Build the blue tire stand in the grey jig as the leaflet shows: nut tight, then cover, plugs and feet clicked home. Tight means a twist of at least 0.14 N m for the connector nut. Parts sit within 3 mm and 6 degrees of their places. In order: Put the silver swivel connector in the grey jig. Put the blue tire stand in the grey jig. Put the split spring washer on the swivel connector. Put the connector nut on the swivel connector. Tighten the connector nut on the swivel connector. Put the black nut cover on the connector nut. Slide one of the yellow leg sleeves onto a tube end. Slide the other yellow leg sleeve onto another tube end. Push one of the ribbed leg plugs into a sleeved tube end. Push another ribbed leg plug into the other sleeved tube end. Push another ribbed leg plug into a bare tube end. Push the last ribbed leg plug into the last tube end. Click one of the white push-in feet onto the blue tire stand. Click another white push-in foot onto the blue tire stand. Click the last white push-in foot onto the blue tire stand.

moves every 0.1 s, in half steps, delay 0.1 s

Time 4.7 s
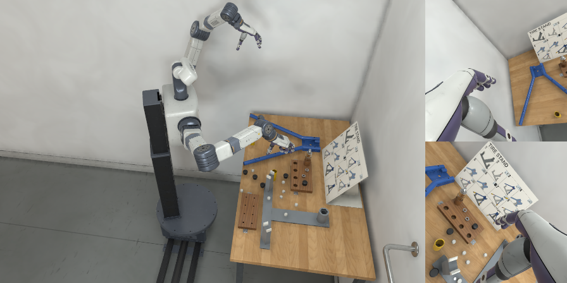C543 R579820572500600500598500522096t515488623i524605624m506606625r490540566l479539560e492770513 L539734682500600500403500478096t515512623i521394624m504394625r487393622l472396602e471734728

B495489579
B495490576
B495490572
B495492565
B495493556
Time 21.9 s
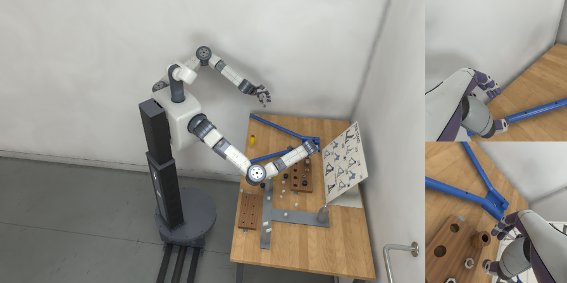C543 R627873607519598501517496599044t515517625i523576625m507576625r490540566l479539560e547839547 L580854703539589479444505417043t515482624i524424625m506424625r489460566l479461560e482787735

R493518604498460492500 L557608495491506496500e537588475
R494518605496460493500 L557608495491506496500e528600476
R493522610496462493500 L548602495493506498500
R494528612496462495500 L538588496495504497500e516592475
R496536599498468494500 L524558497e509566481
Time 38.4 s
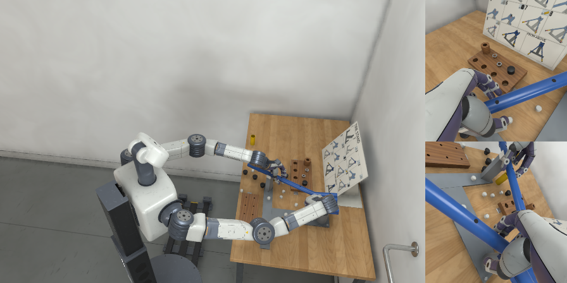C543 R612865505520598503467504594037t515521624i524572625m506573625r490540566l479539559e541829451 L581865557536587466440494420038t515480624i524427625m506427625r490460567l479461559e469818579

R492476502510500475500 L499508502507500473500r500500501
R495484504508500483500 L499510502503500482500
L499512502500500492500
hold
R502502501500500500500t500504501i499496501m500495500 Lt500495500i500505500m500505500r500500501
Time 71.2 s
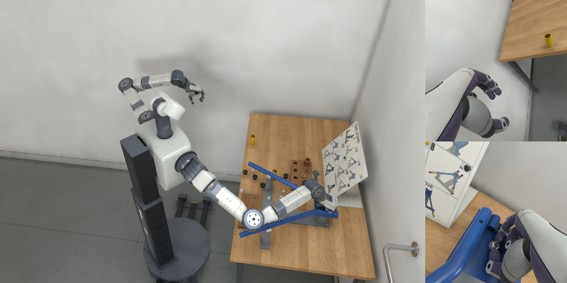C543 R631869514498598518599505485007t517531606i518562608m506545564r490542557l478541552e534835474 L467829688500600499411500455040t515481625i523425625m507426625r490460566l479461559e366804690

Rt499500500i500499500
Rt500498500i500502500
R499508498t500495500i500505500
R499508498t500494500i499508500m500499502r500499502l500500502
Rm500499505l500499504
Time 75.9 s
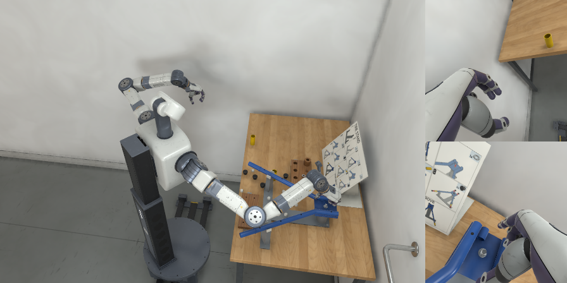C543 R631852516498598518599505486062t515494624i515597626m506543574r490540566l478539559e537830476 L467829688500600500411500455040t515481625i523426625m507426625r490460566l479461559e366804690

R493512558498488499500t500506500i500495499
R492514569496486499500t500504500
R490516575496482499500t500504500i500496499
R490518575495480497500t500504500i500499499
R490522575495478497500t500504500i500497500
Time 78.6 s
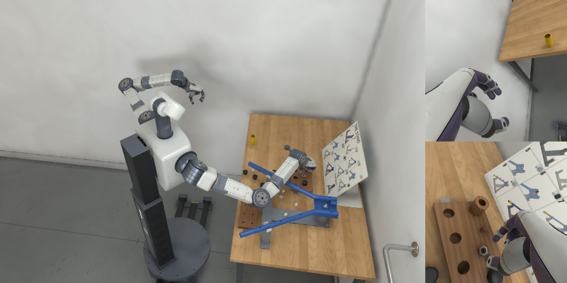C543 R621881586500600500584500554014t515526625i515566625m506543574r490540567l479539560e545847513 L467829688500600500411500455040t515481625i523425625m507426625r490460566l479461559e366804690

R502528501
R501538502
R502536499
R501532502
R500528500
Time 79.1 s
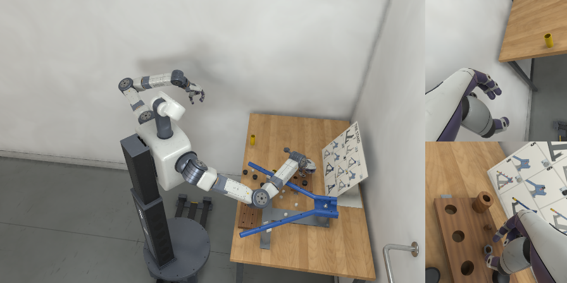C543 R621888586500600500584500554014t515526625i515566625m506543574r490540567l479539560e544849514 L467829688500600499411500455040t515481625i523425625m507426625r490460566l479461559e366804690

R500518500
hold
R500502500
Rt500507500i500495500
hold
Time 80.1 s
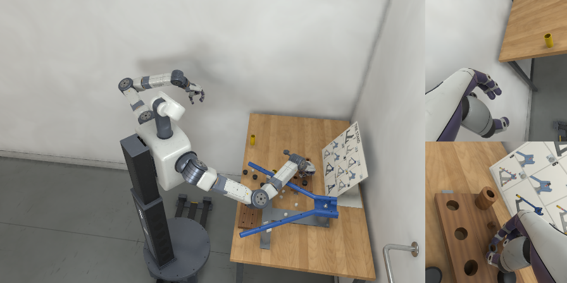C543 R621891586500600500584500554005t515532625i516561626m506543573r490540565l479539559e543850514 L467829688500600499411500455040t515481625i523425625m507426625r490460566l479461559e366804690

Rm500500497r500500497
Rt502522492i503479491m500500497r500500497l501501498
Rm500500497r500500497l500500498
Ri503479492m500500497r500500497l500500498
Rt503522492m500500497r500500497l500500498
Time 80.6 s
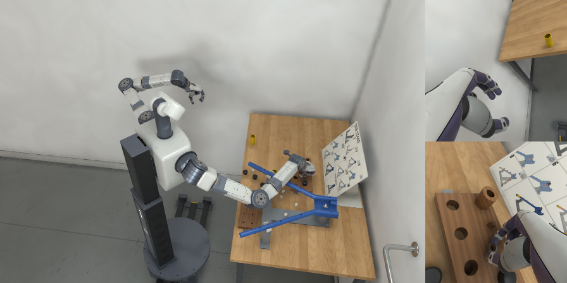C543 R621891586500600500584500554004t514533624i516561625m506544568r490540561l479540555e543850514 L467829688500600499411500455040t515481625i523426625m507426625r490460566l479461559e366804690

R499490498
R500470494m500500497r500501497l500501498
R503446474500496500500
R508432446501492502500
R511428420501488502500m500501498r500501499l500501499
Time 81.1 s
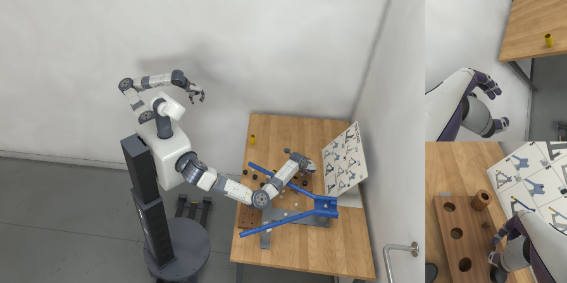C543 R622883581500600500583500556004t514533624i516561625m507544565r490541557l478541552e544847510 L467829688500600499411500455040t515481625i523425625m507426625r490460566l479461559e366804690

R514434407501486502500e502460433
R518440400500486500500
R522442399500486500500r499501499
R524444398500484500500
R524446398500484500500
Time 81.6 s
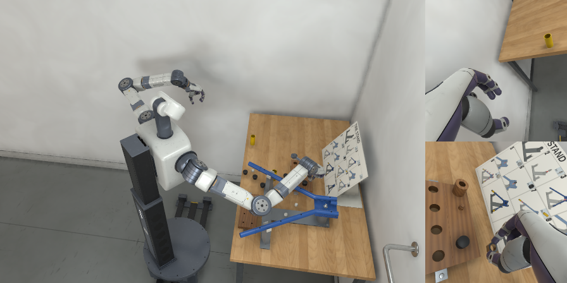C543 R626868558500600500575500566005t514533624i516561625m507545563r490542556l478542551e544838495 L467829688500600499411500455040t515481625i523425625m507426625r490460566l479461559e365803690

R524448398502486499500
R523450396502486499500
R521454395502488499500
R518460391501488498500
R516470392501490498500
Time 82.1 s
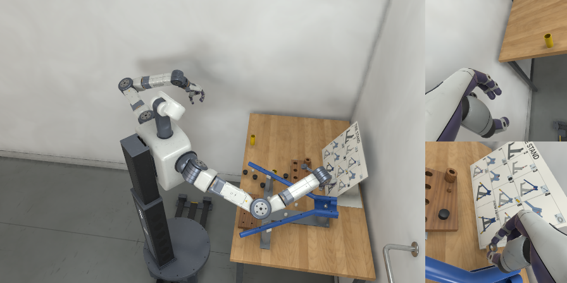C543 R631857535500600501568499573005t514533624i516561625m507545563r490542556l478542551e543832488 L467829688500600499411500455040t515481625i523425625m507426625r490460566l479461559e365804690

R512484393501492498500t504522492i503478491r500501500
R506502411499494498500
R504522439
R501528466
R501518487500498500500
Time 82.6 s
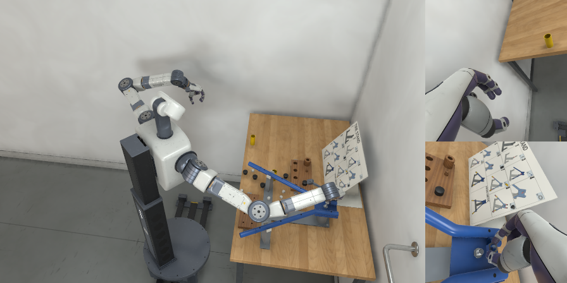C543 R633857513502600502564497577005t515533624i515561625m507545563r490543556l478542551e541828481 L467829688500600500411500455040t515481625i523426625m507426625r490460566l479461559e365804690

hold
hold
hold
R491506507
R485512513
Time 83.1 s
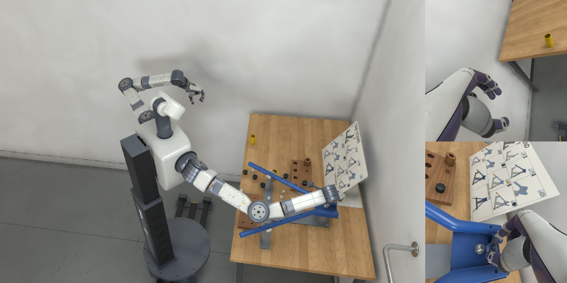C543 R633858513502600502563497577005t515533624i515561625m507545563r490543556l478542551e541828481 L467829688500600499411500455040t515481625i523425625m507426625r490460566l479461559e365803690

R486516510
R493516504
R498518501
R500516500
R500512500
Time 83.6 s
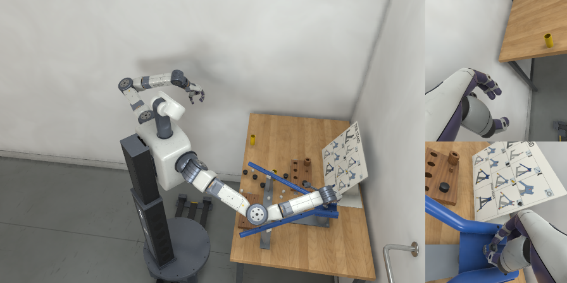C543 R631862515502600502563497577005t515533624i515561625m507545563r490543556l478542551e539831479 L467829688500600499411500455040t515481625i523425625m507426625r490460566l479461559e366803690

hold
hold
hold
R500502500t502521493
R500502500500506500500
R500504500500538500500
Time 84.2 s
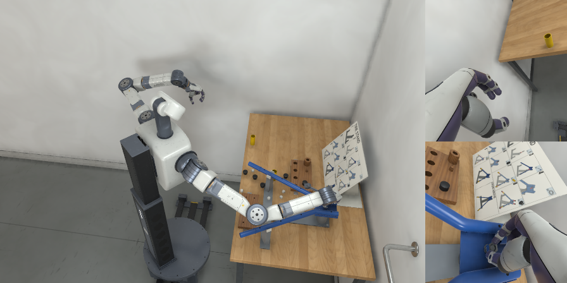C543 R631863515502600502564497577005t515533624i515561625m507545563r490543556l478542551e539831479 L467829688500600499411500455040t515481625i523425625m507426625r490460566l479461559e366803690

R500504500501574502500
R498504501502594501500e470504460
R500504500502600501500
R500504500502604501500
R500504500502606501500
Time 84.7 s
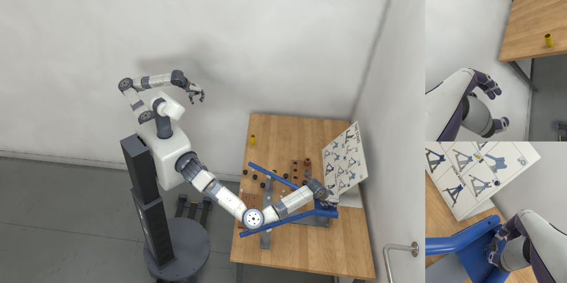C543 R631863515502600502599498515005t514533624i515561625m507545563r490543556l478542551e534832473 L467829688500600499411500455040t515481625i523425625m507426625r490460566l479461559e366804690

R500504500502606501500
R500504500501606504500
R500504500501606504500
R500502500501606504500e545506589
R500502500501608502500
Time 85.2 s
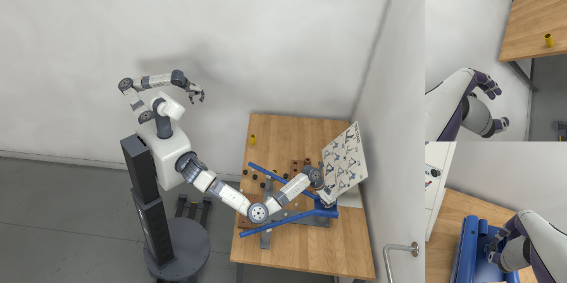C543 R631863515502600503575500433005t515533624i515561625m507545563r490543556l478542551e542836488 L467829688500600500411500455040t515481625i523425625m507426625r490460566l479461559e366804690

R500502500501606502500t503518494i503481493
R498502501499574502500t501508498i501492498
R498502501499536502500t500500499i500501500
Rt500498500i500503500
Rt500496500i500504500
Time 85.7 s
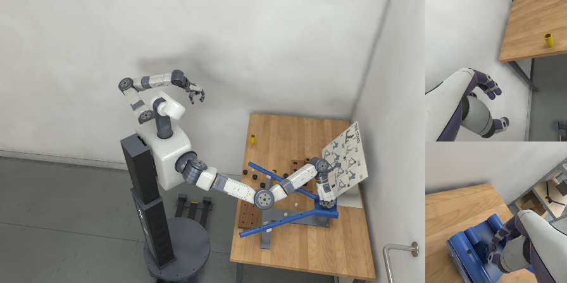C543 R631863515503600502532501405008t514531624i515563625m507545563r490543556l478542551e548835503 L467829688500600500411500455040t515481625i523425625m507426625r490460566l479461559e366804690

Rt500492500i499508500m500500503r500499502l500499501
Ri500505500m500500505r500498506l501497503
Rt501496500m500497506r500499505l501498505
R500500500500498500500m500499506l500499503
R502500499500468500500m500501504r500500502l500500502
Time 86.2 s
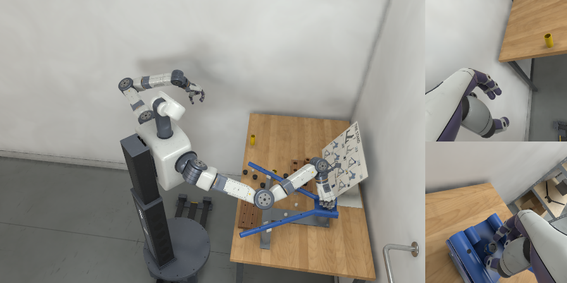C543 R631863515503600502533501405018t515524624i515569625m507543570r490541562l478539556e548835503 L467829688500600499411500455040t515481625i523425625m507426625r490460566l479461559e366804690

R501500498499430498500t500501500m500501504r500500502l500500502
R499500498498402499500r500500502
R498498499498394499500r500500502l501500502e454494394
R498498501499394498500
R501498502499396498500t500497500i500503500r500499501l501500502
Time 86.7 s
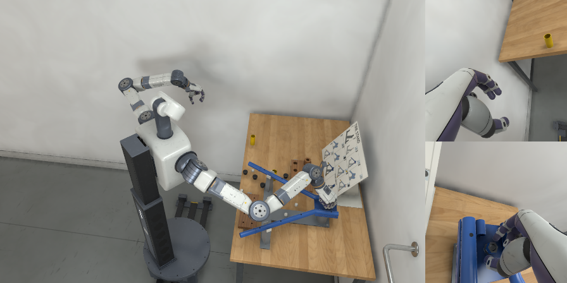C543 R631863514502600501588499452017t515524624i515569625m507543574r490541565l479539558e540835483 L467829688500600499411500455040t515481625i523425625m507426625r490460566l479461559e366804690

R499498502499424498500r500499501l500500501
R497496503499462502500t500497500
R495498504497490503500t500496500i499503500r500500501
R495500504499500502500
R492502502t500495500i500505500
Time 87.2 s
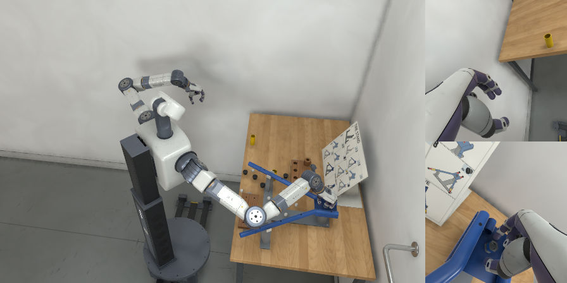C543 R630863515500600500599500484025t515519625i515574625m507544574r490540566l479539559e536833476 L467829688500600499411500455040t515481625i523425625m507426625r490460566l479461559e366804690

R492500500t500498500i500503500
R494498500t500495500i500505500
R494500502t500497500i500502500
R492502502t500494500i500506500
R492502502499500498500t500497500i500503500
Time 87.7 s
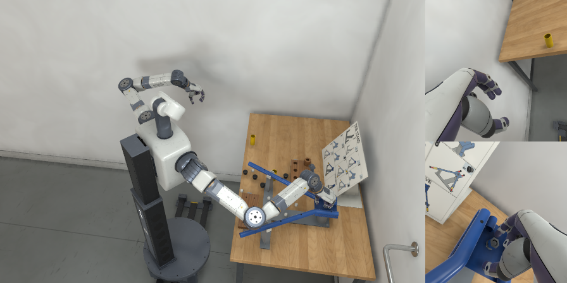C543 R629863515500600500599500483034t515513625i515580626m507543574r490540566l479539559e536833475 L467829688500600499411500455040t515481625i523426625m507426625r490460566l479461559e366804690

R492500500499500496500t500494500i500506500
R492500502498500494500t500497500i500503500
R492502502498500494500t500494500i500506500
R492502502500500494500t500496500i500503500
R492502500t500494500i500505500
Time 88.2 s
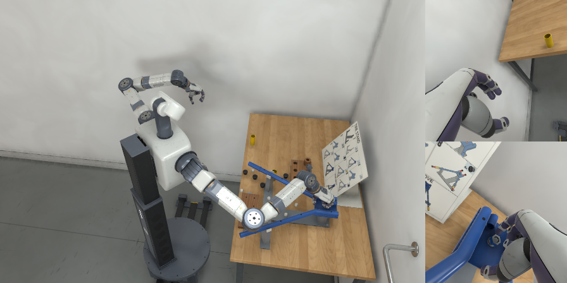C543 R627863516504600499599496483045t515506625i515588626m507543574r490540566l479539559e534832472 L467829688500600499411500455040t515481625i523426625m507426625r490460566l479461559e366804690

R492502500499500496500i500504500
R492504502498500494500t500495500i500506500
R492504502498500494500
R494502502i500502500
hold
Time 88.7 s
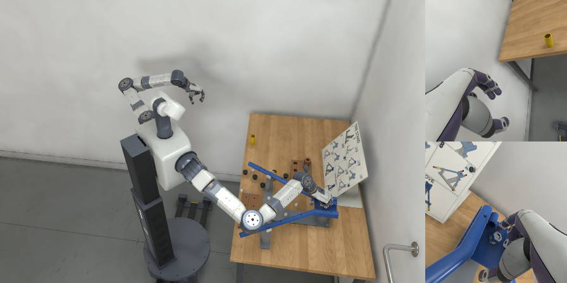C543 R625864516508600498598492483054t515500625i515594626m507543574r490540566l479539559e532831469 L467829688500600499411500455040t515481625i523425625m507426625r490460566l479461559e366804690

hold
R494500502
R487502499
R481502493
R480500487
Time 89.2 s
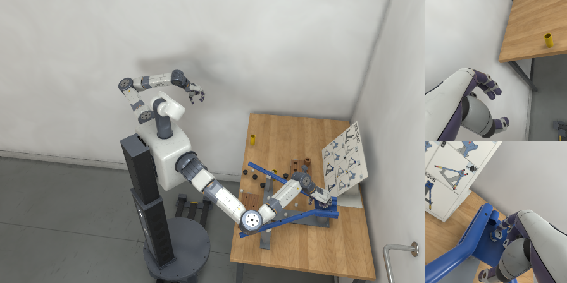C543 R623864516508600499598492484055t515500625i515596625m507543574r490540566l479539559e531830468 L467829688500600499411500455040t515481625i523426625m507426625r490460566l479461559e366804690

R480500487
R477500492500500500500
R477500500i500494501
R480500510i501493501
R486500518i501492501
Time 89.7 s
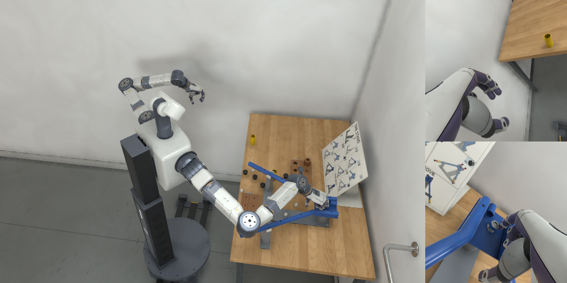C543 R618864514509600498598491483056t515500625i513597625m507543574r490540566l479539559e528825463 L467829687500600500411500455040t515481625i523426625m507426625r490460566l479461559e366804690

R492502525i502493501
R500502529i503495501
R508502529
R517502522i504502500
R522502513i503505500
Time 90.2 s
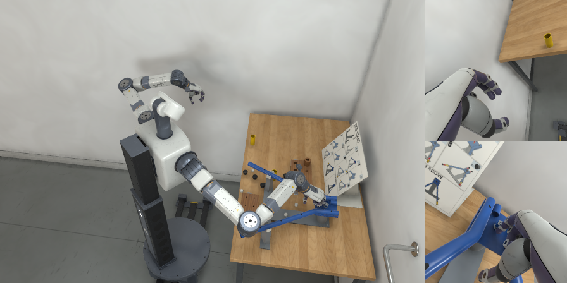C543 R619864519508600499598491483051t515500625i516587626m507543574r490540566l479539559e530830467 L466829688500600500411500455040t515481625i523425625m507426625r490460566l479461559e366804690

R521502500i501506500
R518500489i499508499
R513500480i499507499
R508500477
R499500473i498503499
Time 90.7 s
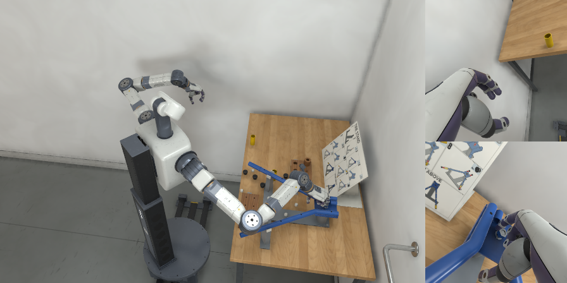C543 R622865518508600499598492484055t515500625i519596625m507543574r490540566l479539559e531831468 L467829688500600499411500455040t515481625i523425625m507426625r490460566l479461559e366804690

R491500474
R484500480i497498500e484468473
R478500489i497495501e487468477
R478500502i498493501e492480486
R480502512i499493501
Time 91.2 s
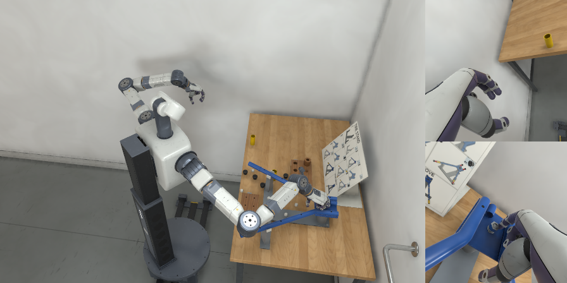C543 R619865513509600498598491483057t515500625i514599624m507543574r490540566l479539559e528825463 L467829687500600500411500455040t515481625i523426625m507426625r490460566l479461559e366804690

R487500520
R492502525i502493502
R499502527
R507502525i504497501
R517502522i504501501
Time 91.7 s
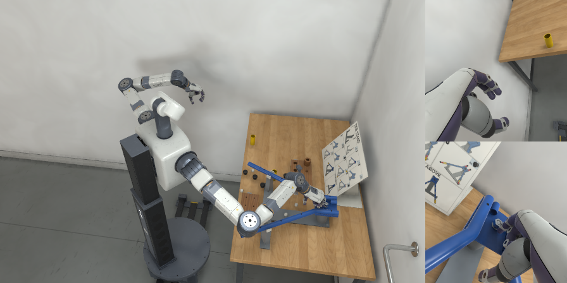C543 R617865518508600498598491483051t515500625i513587626m507543574r490540566l479539559e529828465 L466829687500600500411500455040t515481625i523425625m507426625r490460566l479461559e366804690

R523502514i504505500
R523502500i502507499
R518500489i500508499
R513500480i499508499
R508500475i499507499
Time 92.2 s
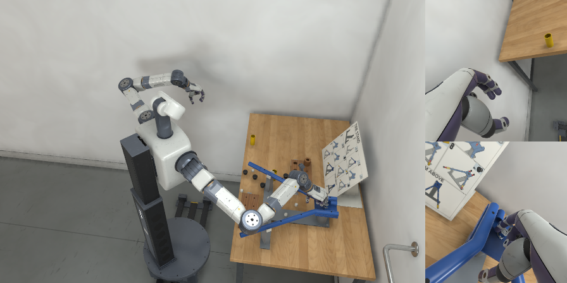C543 R622865519508600499598492484053t515500625i518592626m507543574r490540566l479539559e531831469 L467829688500600499411500455040t515481625i523425625m507426625r490460566l479461559e365804690

R501500473i498505498
R493500473i498502499
R484498480i496498499
R480498489
R477500500i497493501
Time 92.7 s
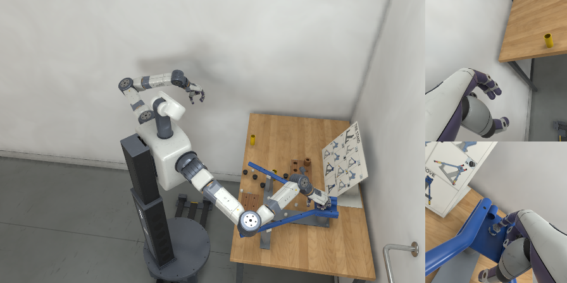C543 R620865513508600499598491484058t515500625i515601623m507543574r490540566l479539559e528826464 L467829687500600500411500455040t515481625i523425625m507426625r490460566l479461559e366804690

R480500510i499493502
R486500518i500493502
R492500525i502493502
R500502529i503494502
R507502527i504497501
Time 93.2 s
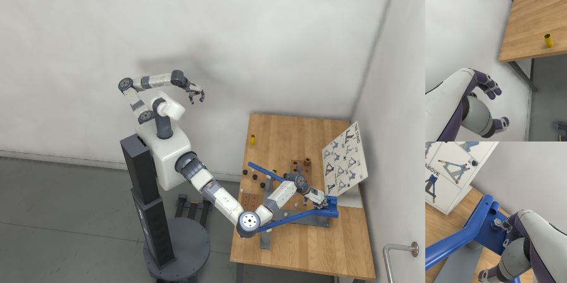C543 R617865516509600498598491483054t515500625i512592625m507543574r490540566l479539559e528826464 L467829687500600500411500455040t515481625i523425625m507426625r490460566l479461559e366804690

R517502522i505500500
R523502514i504505500
R523502500i502506499
R518502489i500507499
R511500480i499505499
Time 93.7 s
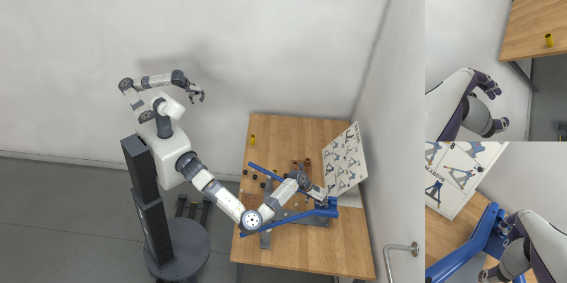C543 R622865519508600499598492484054t515500625i518592626m507543574r490540566l479539559e531831469 L467829688500600499411500455040t515481625i523425625m507426625r490460566l479461559e365804690

R506500478i499504499
R499500473
R493500473
R484500480
R478500489i497495501
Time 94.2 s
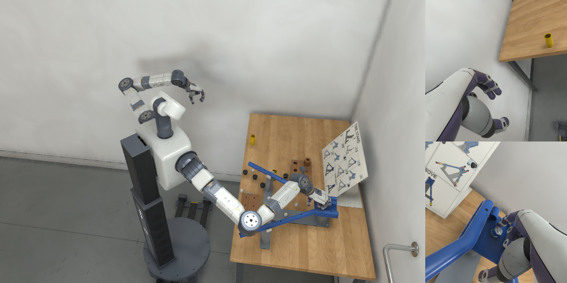C543 R621865514508600499598491484057t515500625i518600624m507543574r490540566l479539559e529828465 L467829688500600499411500455040t515481625i523425625m507426625r490460566l479461559e366804690

R477500500i497494502
R480498510i497491502
R484500519i499491502
R490500525i501491502
R500502529i503493501
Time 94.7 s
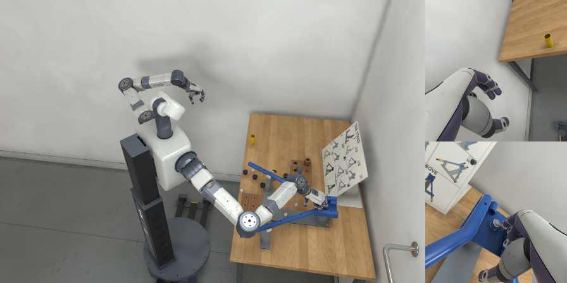C543 R618865515509600498598491483054t515500625i511594625m507543574r490540566l479539559e528826464 L467829687500600500411500455040t515481625i523425625m507426625r490460566l479461559e366804690

R506502529
R515502523i504499500
R519504517i504505500
R521502502i502507500
R520500490i501508499
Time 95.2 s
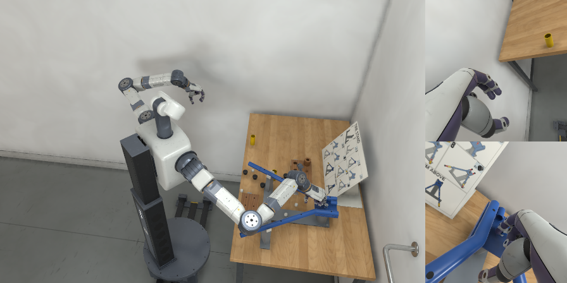C543 R621866520508600499598492484051t515500625i517588626m507543574r490540566l479539559e531831469 L467829688500600499411500455040t515481625i523425625m507426625r490460566l479461559e365804690

R517500479i500508499
R516500475i499506499
R516500477
R514498484
R508498492i498499500
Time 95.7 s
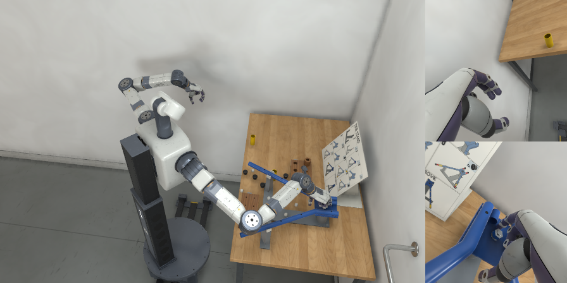C543 R625865515508600499598492484056t515500625i517597625m507543574r490540566l479539559e531831469 L467829688500600500411500455040t515481625i523426625m507426625r490460566l479461559e366804690

Ri498498500
Ri499498500
hold
hold
R495500505
R490502507
